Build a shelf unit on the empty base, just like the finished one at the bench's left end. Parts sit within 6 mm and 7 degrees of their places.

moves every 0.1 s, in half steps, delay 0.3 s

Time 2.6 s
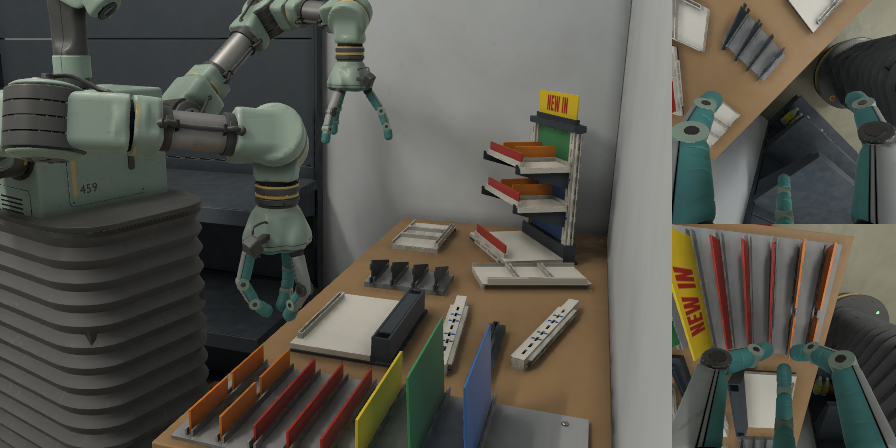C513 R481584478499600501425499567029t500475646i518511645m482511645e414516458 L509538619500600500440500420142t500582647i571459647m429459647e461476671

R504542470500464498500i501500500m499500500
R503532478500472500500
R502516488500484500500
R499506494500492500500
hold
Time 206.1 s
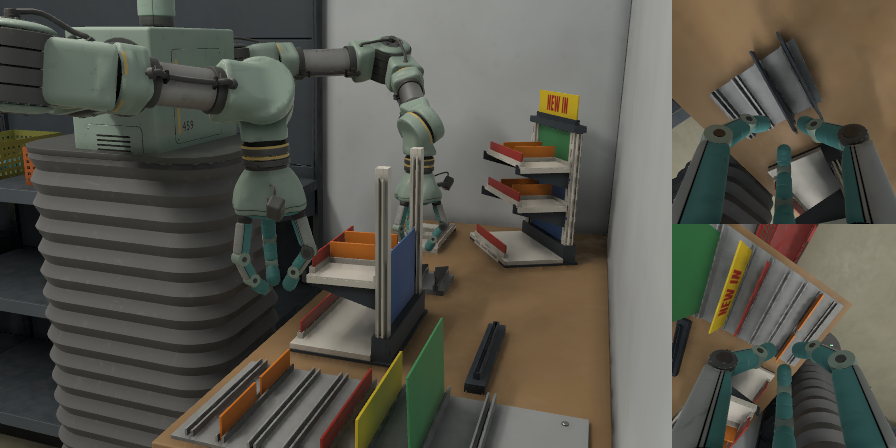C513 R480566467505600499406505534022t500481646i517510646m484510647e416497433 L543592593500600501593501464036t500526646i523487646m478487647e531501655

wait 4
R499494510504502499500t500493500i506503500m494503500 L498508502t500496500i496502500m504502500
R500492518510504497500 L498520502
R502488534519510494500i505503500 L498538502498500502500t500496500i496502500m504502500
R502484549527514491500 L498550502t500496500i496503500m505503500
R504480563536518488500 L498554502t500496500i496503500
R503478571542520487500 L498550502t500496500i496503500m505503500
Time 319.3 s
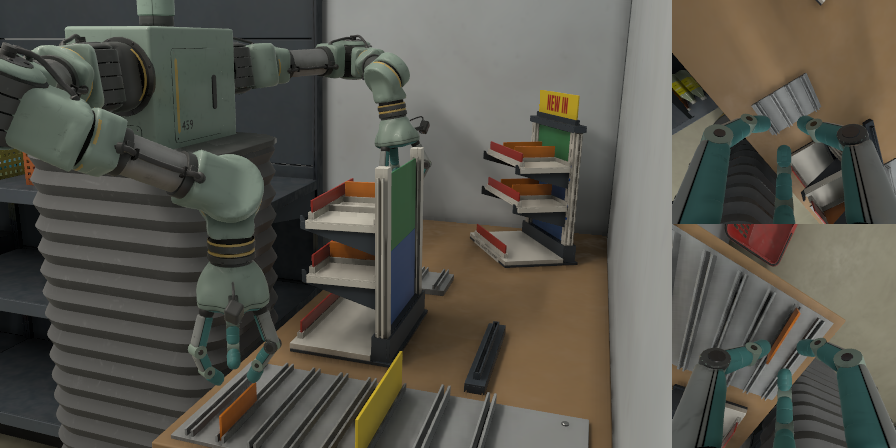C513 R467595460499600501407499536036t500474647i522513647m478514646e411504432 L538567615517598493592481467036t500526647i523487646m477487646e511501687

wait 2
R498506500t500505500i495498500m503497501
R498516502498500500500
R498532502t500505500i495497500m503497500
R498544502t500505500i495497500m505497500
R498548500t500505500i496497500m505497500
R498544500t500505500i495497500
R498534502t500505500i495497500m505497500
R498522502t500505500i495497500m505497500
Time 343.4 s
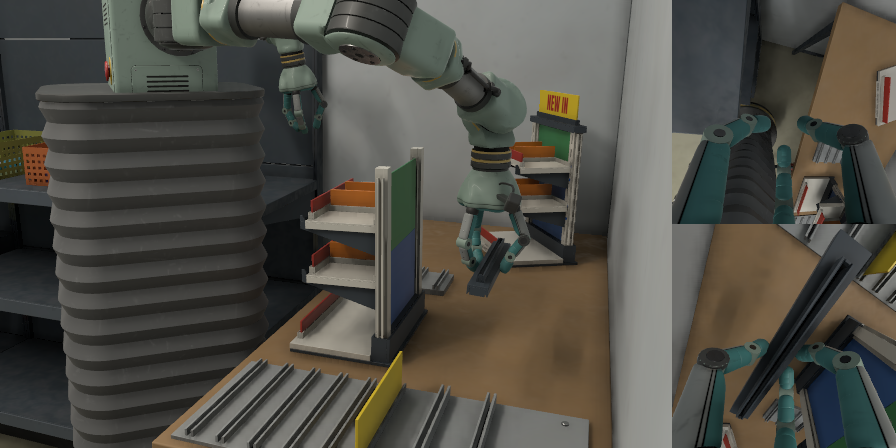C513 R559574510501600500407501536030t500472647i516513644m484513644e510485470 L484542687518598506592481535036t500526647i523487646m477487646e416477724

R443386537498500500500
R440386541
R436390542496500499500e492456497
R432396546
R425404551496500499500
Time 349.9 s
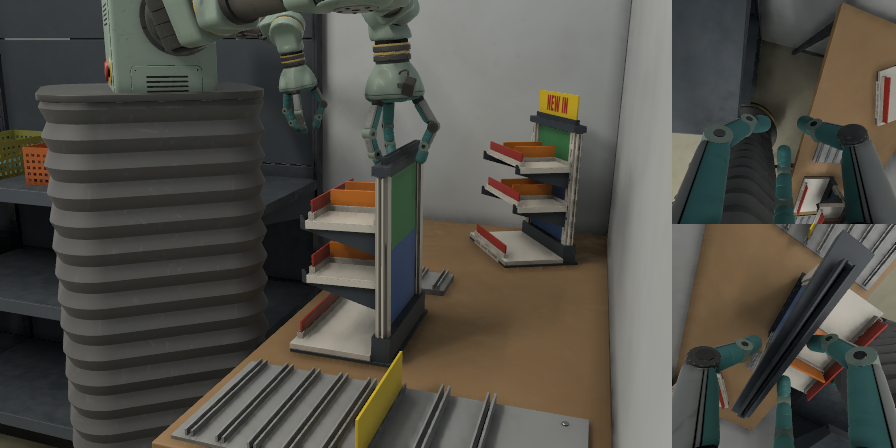C513 R526536532508600499407508535059t500463647i532519647m467519647e504471465 L484542687518598506592481535036t500526647i523487646m477487646e416477724

R494456501
R496466499
R496478499
hold
hold
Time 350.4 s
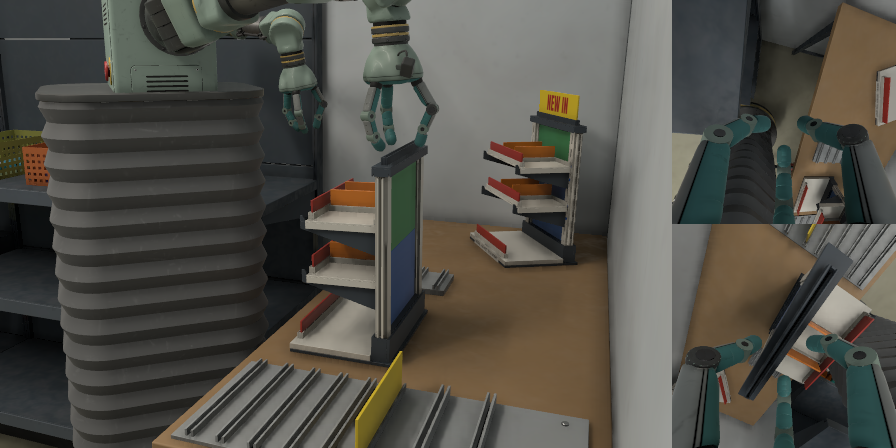C513 R525528533508600499407508535058t500463647i532519647m468519647e503466465 L484542687518598506592481535036t500526647i523487646m477487646e416477724

hold
R507494489t500505500i496498500m504498500
R517492474t500511500i490494500m510494500
R535494448500500502500t500504499i496497499m505497499
R546500423t500502500i498499500m502499500
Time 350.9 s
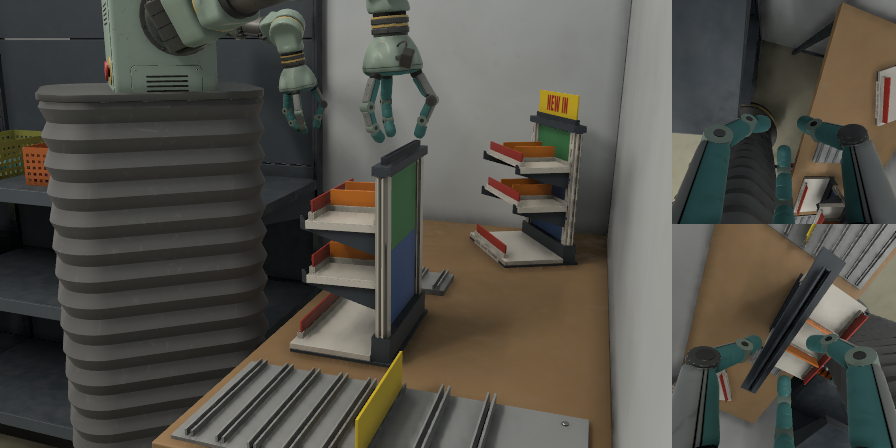C513 R525526533508600499407508535058t500463647i532519647m468519647e503466465 L484542687518598506592481535036t500526647i523487646m477487646e416477724

R547518401499500504500t500501500i499500500m501499500
R540540390t500506499i494497499m506497499
R524564390502498502500t500503500i498499500m502498500
R507584394500498502500t500502499i498498499m503498499
R492598402500498502500t500505499i494496498m506496498
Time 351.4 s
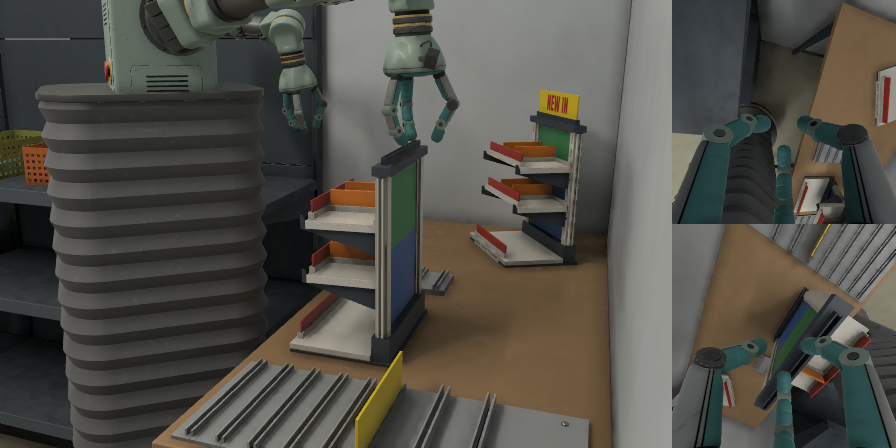C513 R533527520507600499407506535044t500470647i526515646m474515647e497469459 L484542687518598506592481535036t500526647i523487646m477487646e416477724

R482606407t500501500i499499500m501499500
R475608414t500504499i495497498m505497498
R470610416500500500500t500498501i502502501m498502501
R464610419i502501501m498502501
R460610418500500502500i503502502m497502502
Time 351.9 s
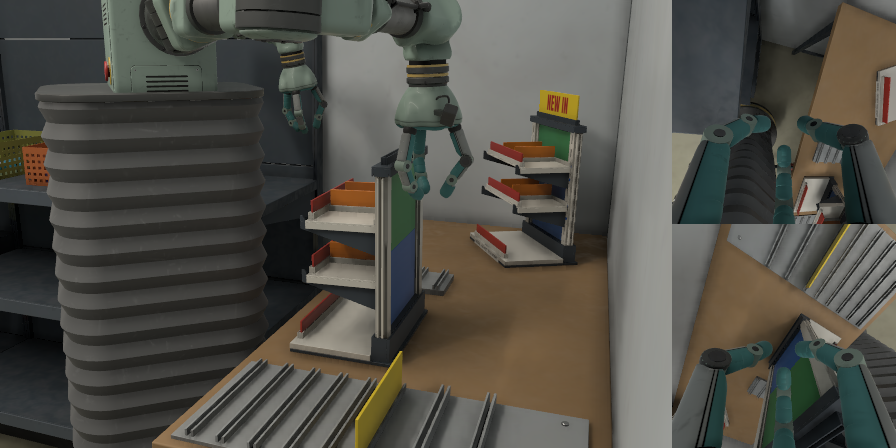C513 R534548497504600500406504534031t500476646i520512645m480511645e481481448 L484542687518598506592481535036t500526647i523487646m477487646e416477724

R456608418
R454604416500502502500
R449596411
R448586405e459498487
R446570402500502500500
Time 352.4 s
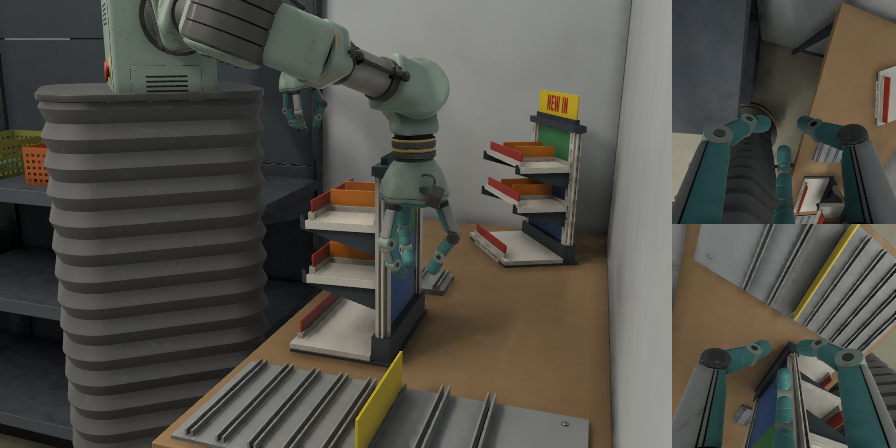C513 R526571480503600500406503534036t500474646i523513646m478513647e470486444 L484542687518598506592481535036t500526647i523487646m477487646e416477724

R448556405500502502500
R458536422e475490493
R469522444e484490496
R482508469
hold
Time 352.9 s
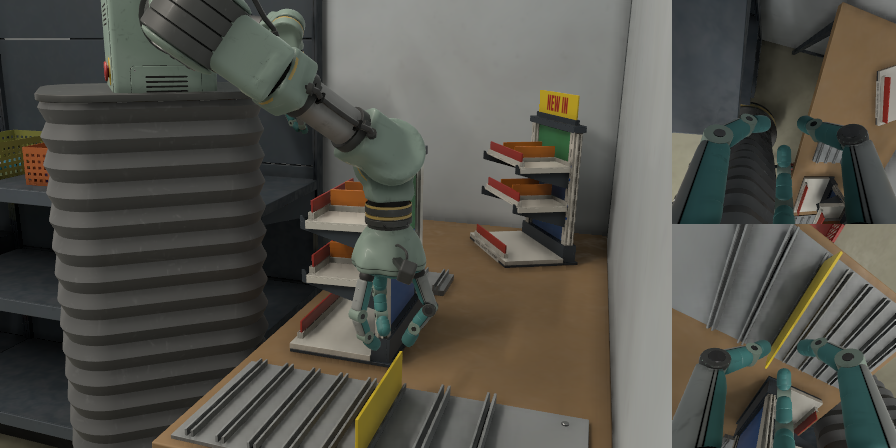C513 R517586462502600500407502536036t500474646i523513647m478513647e463486442 L484542687518598506592481535036t500526647i523487646m477487646e416477724

hold
hold
hold
hold
hold
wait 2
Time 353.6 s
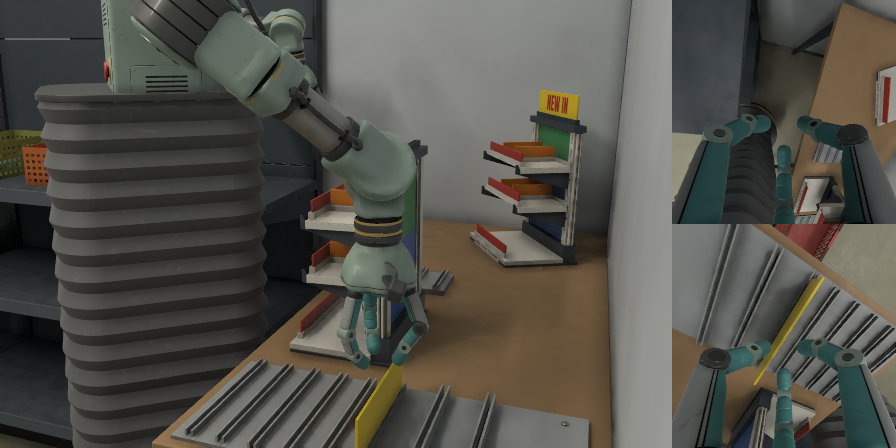C513 R514588457502600500407502536036t500474646i523513647m478513647e460484441 L484542687518598506592481535036t500526647i523487646m477487646e416477724

R498498502
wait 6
R498504502t500504500i496498500m505497500
R498514502
R500530502t500504500i496498500e537498507
R500542502t500504500i496497500m505497500e549496510
R500548502t500504500i496497500m505497500
R500544502t500504500i496497500m505497500
R500534502500500500500t500504500i495498500m505497500
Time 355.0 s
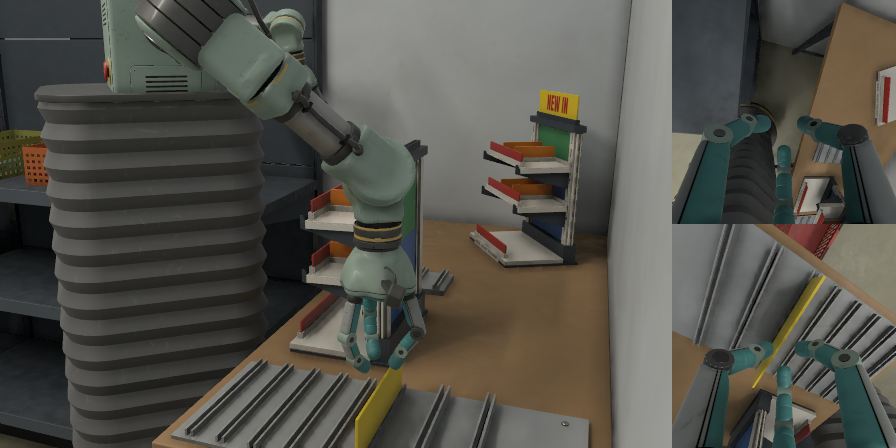C513 R514591457502600500407502536027t500478646i519511647m482510647e464484442 L484542687518598506592481535036t500526647i523487646m477487646e416477724

R498522502t500504500i495498500m505497500
Rt500504500i495498500m505497500
R498502500t500504501i495497500m505497500
Rt500504501i495497500m505497500
Rt500505500i495497500m505497499
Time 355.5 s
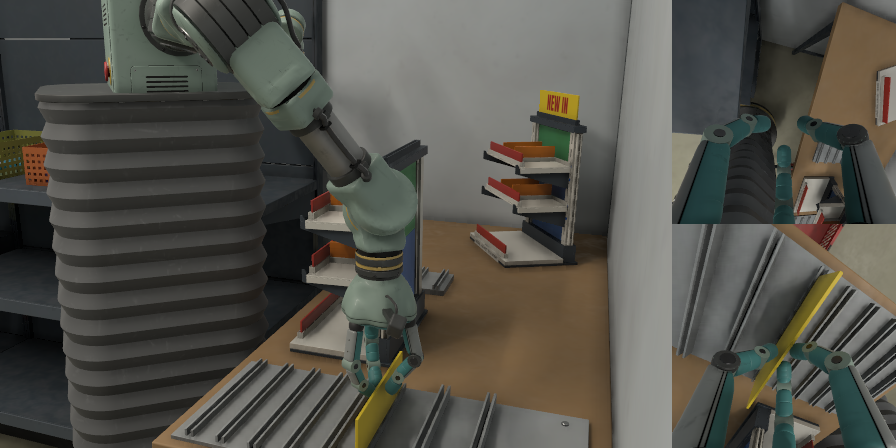C513 R514599457501600500407501536012t500485646i513508647m489506647e471485444 L484542687518598506592481535036t500526647i523487646m477487646e416477724

Rt500500499i495497500m501499499
Rt500503498i498498498m503497498
Rt500512494i488492492m514491491
Rt500521489i479487483m524486482
R498490502t500525485i473484477m529483475
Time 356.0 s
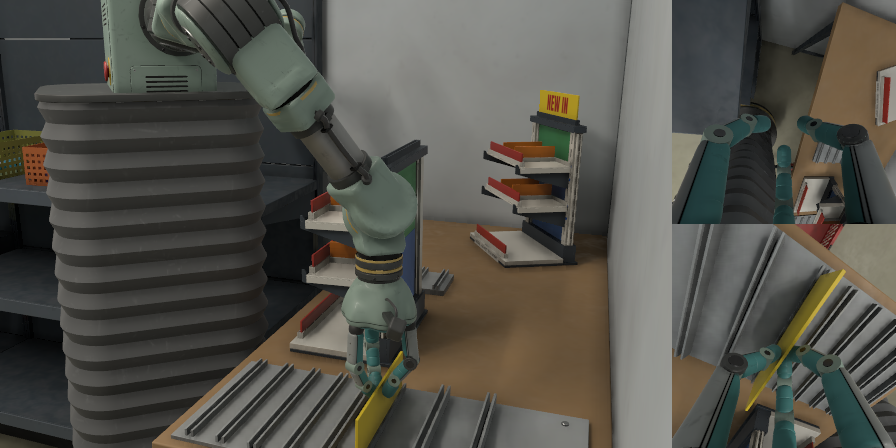C513 R514600457501600500407501536004t500488648i508505648m493505648e471485444 L484542687518598506592481535036t500526647i523487646m477487646e416477724

R498478502i473484477
R498458502
R498438504
R502420514
R509406527
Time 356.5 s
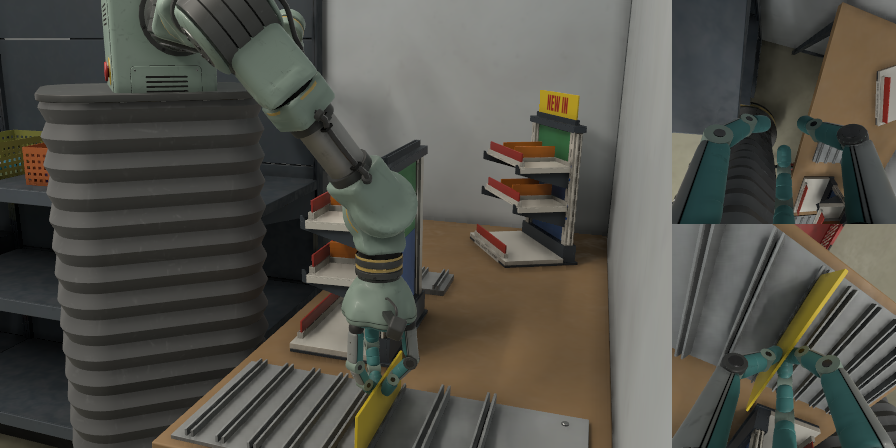C513 R514599457501600500407501536000t500490646i506504646m495504646e471485444 L484542687518598506592481535036t500526647i523487646m477487646e416477724

R516396546
R520388561
R525384570
R529382574
R531382574498502502500
